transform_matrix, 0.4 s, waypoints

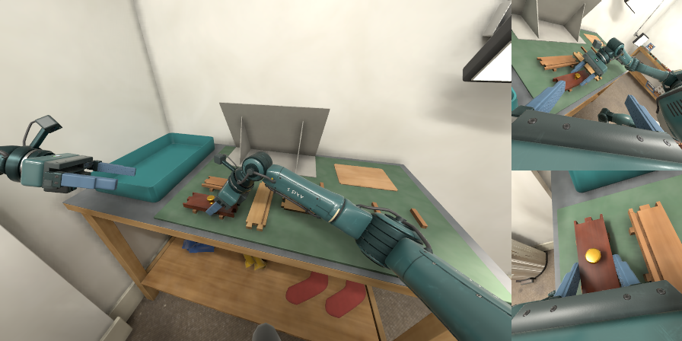R 509 149 34, 14 63 -76, 98 -22 0, 58. L 415 317 195, 27 -90 -35, -86 -39 33, 110. Base. Camera 119 4 408, 84 4 -53, 5 -100 0
right matrix: 0.164 0.977 0.139 0.509 0.744 -0.215 0.633 0.149 0.648 0.000 -0.762 0.034; gripper: 0.058
left matrix: 0.434 -0.859 0.273 0.415 -0.211 -0.392 -0.896 0.317 0.876 0.331 -0.351 0.195; gripper: 0.110
base: 0.000 0.000 0.000

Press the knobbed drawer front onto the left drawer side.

right matrix: 0.167 0.976 0.140 0.509 0.738 -0.218 0.638 0.149 0.653 -0.003 -0.757 0.051; gripper: 0.045
base: 0.000 0.000 -0.001
